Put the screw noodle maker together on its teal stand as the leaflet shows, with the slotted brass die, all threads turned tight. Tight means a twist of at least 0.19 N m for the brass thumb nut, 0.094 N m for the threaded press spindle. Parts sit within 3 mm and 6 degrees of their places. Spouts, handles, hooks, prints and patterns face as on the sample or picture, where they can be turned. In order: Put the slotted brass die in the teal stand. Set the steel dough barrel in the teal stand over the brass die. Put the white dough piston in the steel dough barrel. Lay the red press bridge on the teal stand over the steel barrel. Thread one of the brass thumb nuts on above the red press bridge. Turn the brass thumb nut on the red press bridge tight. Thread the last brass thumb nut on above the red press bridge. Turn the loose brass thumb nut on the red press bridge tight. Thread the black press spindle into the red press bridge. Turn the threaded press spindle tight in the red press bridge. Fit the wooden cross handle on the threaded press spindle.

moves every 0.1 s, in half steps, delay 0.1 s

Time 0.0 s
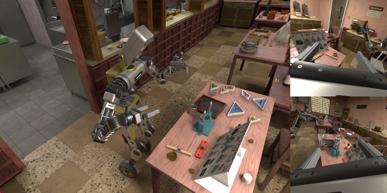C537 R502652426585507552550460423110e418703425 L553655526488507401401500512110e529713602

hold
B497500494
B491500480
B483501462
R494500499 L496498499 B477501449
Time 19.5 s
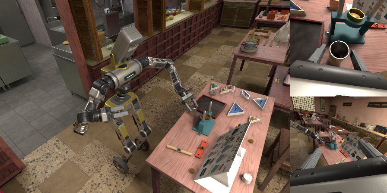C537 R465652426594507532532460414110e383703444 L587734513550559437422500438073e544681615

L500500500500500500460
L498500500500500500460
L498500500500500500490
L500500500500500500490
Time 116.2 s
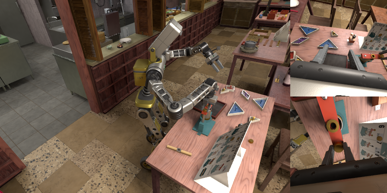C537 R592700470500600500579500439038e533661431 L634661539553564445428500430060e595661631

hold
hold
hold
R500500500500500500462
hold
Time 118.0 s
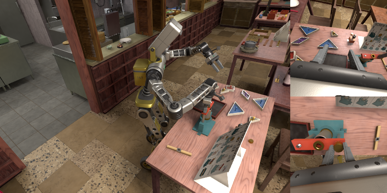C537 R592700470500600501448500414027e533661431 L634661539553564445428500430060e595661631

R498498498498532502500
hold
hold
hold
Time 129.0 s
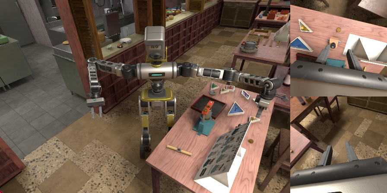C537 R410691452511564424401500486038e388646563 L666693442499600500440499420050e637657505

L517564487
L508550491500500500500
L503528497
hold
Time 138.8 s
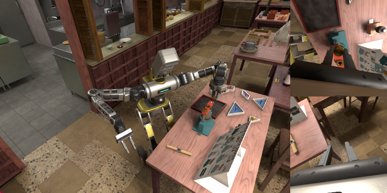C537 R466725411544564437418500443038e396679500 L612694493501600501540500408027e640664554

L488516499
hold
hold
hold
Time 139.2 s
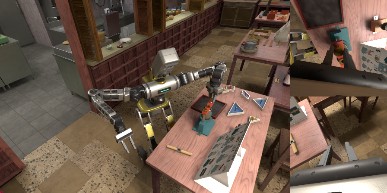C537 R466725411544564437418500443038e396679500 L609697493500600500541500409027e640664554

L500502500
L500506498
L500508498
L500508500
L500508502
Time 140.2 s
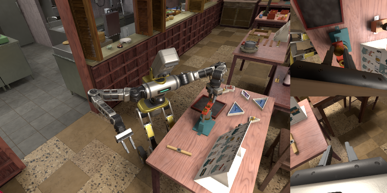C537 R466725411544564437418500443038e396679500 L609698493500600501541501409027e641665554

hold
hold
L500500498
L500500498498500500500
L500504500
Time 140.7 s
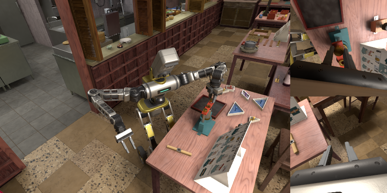C537 R466725411544564437418500443038e396679500 L609698493501600500541500409028e641665554

L500506500
L500506500
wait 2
L500504498500526500500
L500504498500554500500
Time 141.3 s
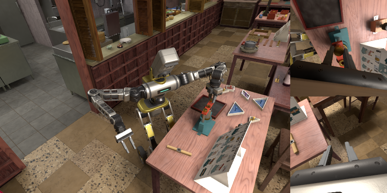C537 R466725411544564437418500443038e396679500 L609698493500600500539500408027e641665554

L500504498500582500500
L500504500500602500500
L500504498500610500500
L500504498500612500500e502506498
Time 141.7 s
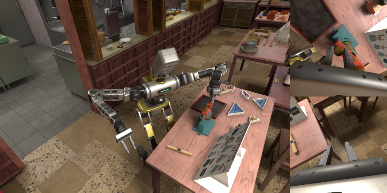C537 R466725411544564437418500443038e396679500 L609699493500600500476500403027e642668553

L500504498500612500500
L500504498500612500500
L500504498500612500500
L500504498500612500500
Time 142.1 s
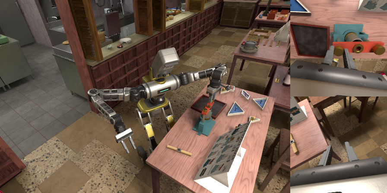C537 R466725411544564437418500443038e396679500 L609699493500600500412500453027e642670552

L500504498500612500500e500506498
L500504498500612500500
L500504498500614500500
L500504498500614500500e500502498
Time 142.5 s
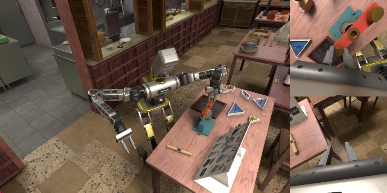C537 R466725411544564437418500443038e396679500 L609699493500600500406500534027e642671551

L500504498500612500500e499494504
L500504498500612500500
L500504498500612500500
L500504498500612500500e500500500
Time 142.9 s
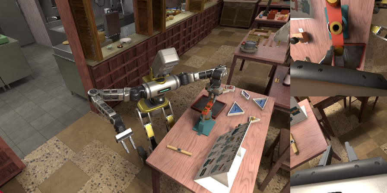C537 R466725411544564437418500443038e396679500 L609699493500600500463500593027e642672551

L500504498500612498500e499492506
L500504498500612500500
L500504498500612500500
L500504498500612500500e500496502
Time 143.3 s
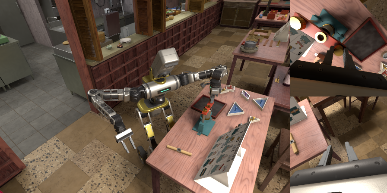C537 R466725411544564437418500443038e396679500 L609699493500600500543500590027e642672551

L500504498500612500500
L500504498500612500500
L500504498500612500500e501506496
L500504498500608500500
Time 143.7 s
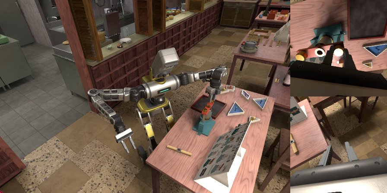C537 R466725411544564437418500443038e396679500 L609699493500600500596500528027e642672551

L500504498500588500500
L500504498500560500500
L500504498500532500500
hold
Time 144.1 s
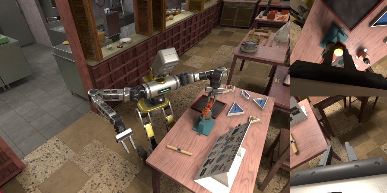C537 R466725411544564437418500443038e396679500 L609699493500600500596500472027e643673550

hold
L500500500
hold
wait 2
L500500500500500500510
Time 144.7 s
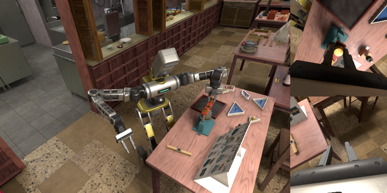C537 R466725411544564437418500443038e396679500 L609699493500600500595500470027e643673550

L500500500500500500508
L500500500500498500500
L500502498500470500500
L500504498500434500500
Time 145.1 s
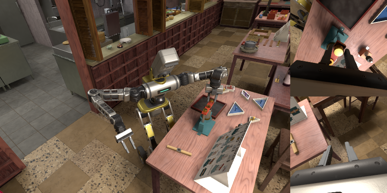C537 R466725411544564437418500443038e396679500 L609699493500600500596500473035e643673550

L500504500498410500500
L500502500498398500500e498490508
L500500500500392500500
L500500500500390500500
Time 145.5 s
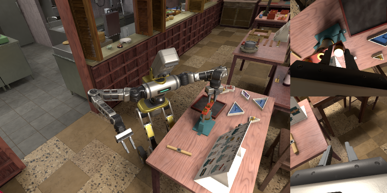C537 R466725411544564437418500443038e396679500 L609699493501600500591500541035e642671551

L500500500500390500500
L500500500500390502500e498488510
L500500500500390502500
L500500500500390500500
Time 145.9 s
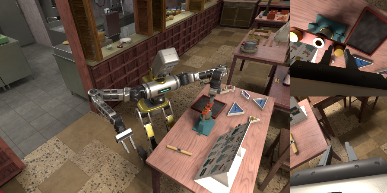C537 R466725411544564437418500443038e396679500 L609699493500600500531500595035e642669553

L500500500500390500500
L500500500500390500500e498490508
L500500500500390500500
L500500500500390500500
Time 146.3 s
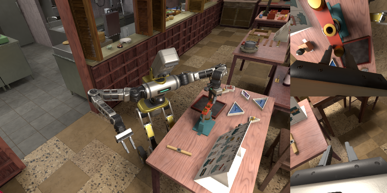C537 R466725411544564437418500443038e396679500 L609700493500600500451500587035e642668553

L500500500500390500500
L500500500500390500500e496488507
L500500500498390500500
L500498500498390500500
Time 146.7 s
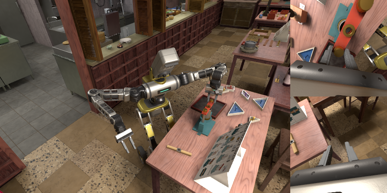C537 R466725411544564437418500443038e396679500 L609700493500600500403500522035e641666555

L500500500500390500500
L500500500500390500500e497488505
L500500500500392500500
L500500500500392500500
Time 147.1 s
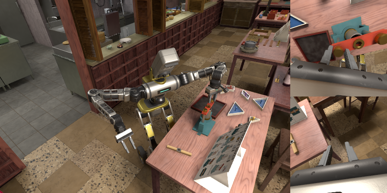C537 R466725411544564437418500443038e396679500 L609699493501600500418500443035e640664555

L500500500500390500500e497488505
L500500500500390500500
L500500500500390500500
L500500500500390500500
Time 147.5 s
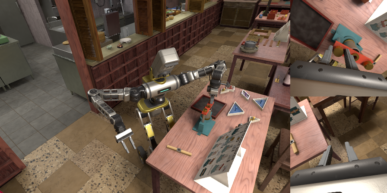C537 R466725411544564437418500443038e396679500 L609699493501600500496500400035e640662556

L500500500500398500500e494488507
L500500500500410500500
L500500500500440500500
hold
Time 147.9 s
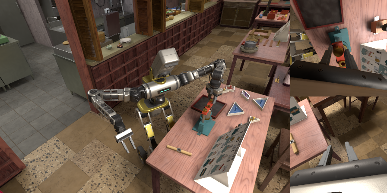C537 R466725411544564437418500443038e396679500 L609699493501600500554500416035e639660557

L500500500
L500500500500500500465
hold
hold
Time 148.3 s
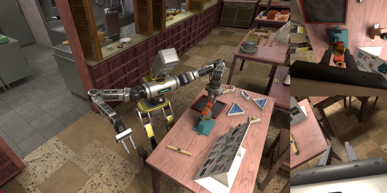C537 R466725411544564437418500443038e396679500 L609699493501600501558500419027e639660557

hold
L500500498498502500500
L500500498498530500500
L500500498500566500500
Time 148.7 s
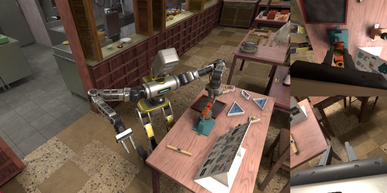C537 R466725411544564437418500443038e396679500 L609699493501600500545500410027e639660557

L500500498500592500500e504506499
L500500498500606500500
L500500498500610500500
L500500498500610500500
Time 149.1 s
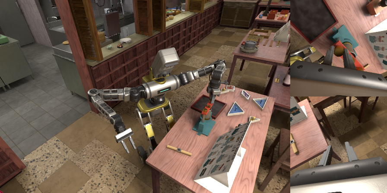C537 R466725411544564437418500443038e396679500 L609700493501600500478500402027e640662556

L500500498500612500500e502508498
L500500498500612500500
L500500498500612500500
L500500498500612500500
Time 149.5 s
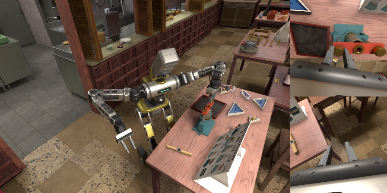C537 R466725411544564437418500442038e396679500 L609700493500600500413500451027e641665555

L500500498500612500500e503506497
L500500498500612500500
L500500498500612500500
L500500498500612500500
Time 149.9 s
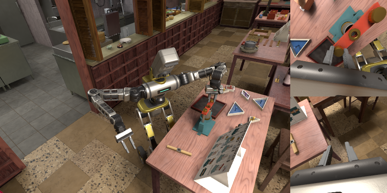C537 R466725411544564437418500443038e396679500 L609700493500600500405500532027e641667554

L500500498500610500500e501504496
L500500498500610500500
L500500498500612498500
L500500498500612498500
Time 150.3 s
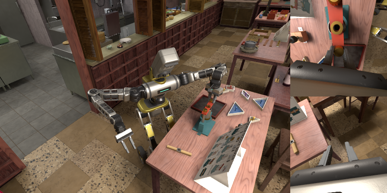C537 R466725411544564437418500443038e396679500 L609700493500600500460500592027e642669553

L500500498500612498500e501506494
L500500498500612498500
L500500498500612498500
L500500498500610498500
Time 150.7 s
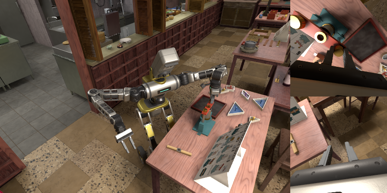C537 R466725411544564437418500443038e396679500 L609700493500600500542500591027e642671552

L500500498500610498500e501504496
L500500498500612500500
L500500500500612500500
L500500500498610500500
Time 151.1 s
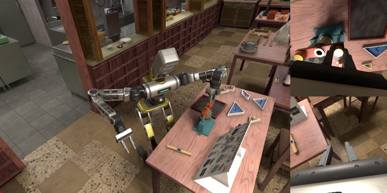C537 R466725411544564437418500443038e396679500 L609700493500600500595500530027e643672551

L500500500498604500500e500504498
L500500498498592500500
L500500498500560500500
L500500498498524500500
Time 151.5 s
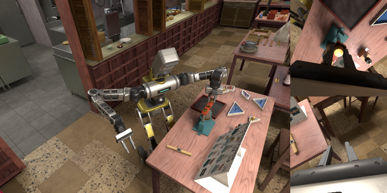C537 R466725411544564437418500443038e396679500 L609700493500600501594500467027e643674550

hold
hold
L500500500500498500510
L500500500500500500508
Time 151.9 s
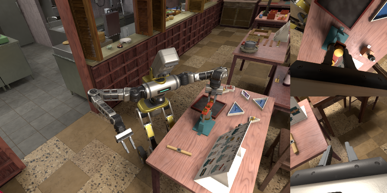C537 R466725411544564437418500443038e396679500 L609700493500600501594500465037e643674550

L500500500498500500500
hold
L500500500500486500500
L500500500500452500500
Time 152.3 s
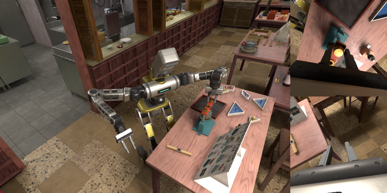C537 R466725411544564437418500443038e396679500 L609700493500600500596500473035e643674550

L500500500500420500500
L500500500500400500500e498488508
L500500500500392500500
L500498500500390500500
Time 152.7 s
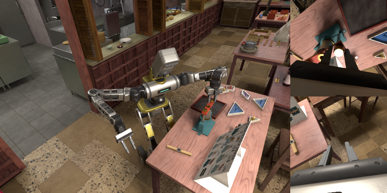C537 R466725411544564437418500443038e396679500 L609700493501600500593499537035e642672551

L500500500500390500500
L500500500500390500500e498488508
L500500500500388502500
L500498500498388500500
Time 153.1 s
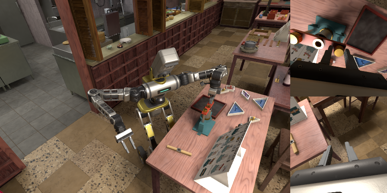C537 R466725411544564437418500443038e396679500 L609700493500600500535500594035e642670552

L500498500500390500500
L500500500500390500500e497488505
L500500500500388500500
L500500500500388500500
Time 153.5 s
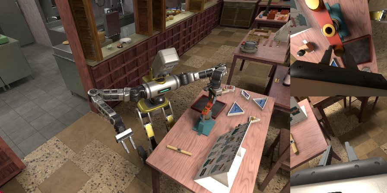C537 R466725411544564437418500443038e396679500 L609699493501600500454500589035e642668553

L500500500500390500500
L500500500498390500500e496488507
L500498500498390500500
L500498500500390500500
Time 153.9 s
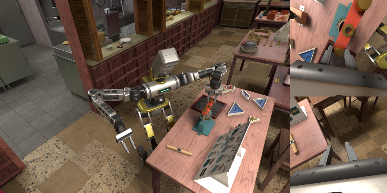C537 R466725411544564437418500443038e396679500 L609699493501600500403501525035e641666554

L500500500500388500500
L500500500500388500500e496488507
L500500500500390500500
L500498500500390500500
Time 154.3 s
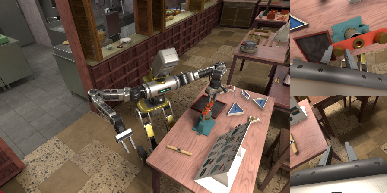C537 R466725411544564437418500443038e396679500 L609699493500600500423501437035e640664555

L500500500500390500500
L500500500498388500500e496488507
L500500500500388500500
L500498500500390500500
